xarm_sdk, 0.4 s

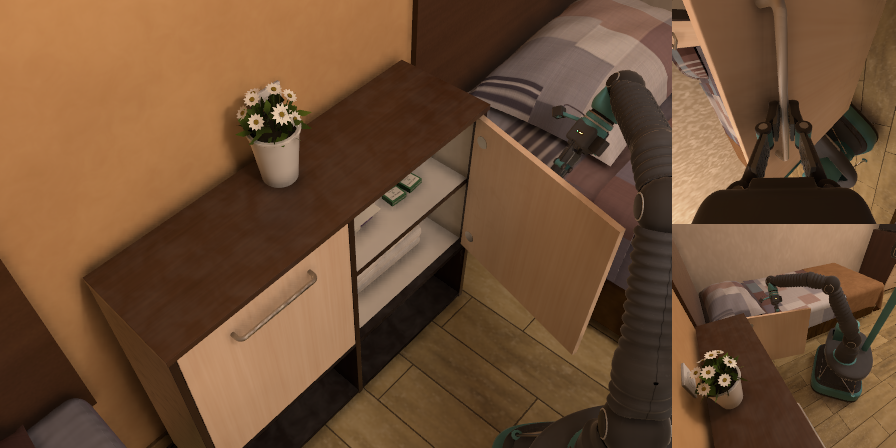R 124 -516 178, 60 38 -71, -60 -37 -71, 9. Camera 549 559 1263, 4 -66 -75, -100 1 -5
arm.set_servo_cartesian([123.6, -516.0, 177.7, -135.0, 0.3, -57.7])
arm.set_gripper_position(81)

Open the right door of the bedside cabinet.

arm.set_servo_cartesian([113.9, -524.4, 177.5, -135.0, 0.2, -54.6])
arm.set_gripper_position(4)
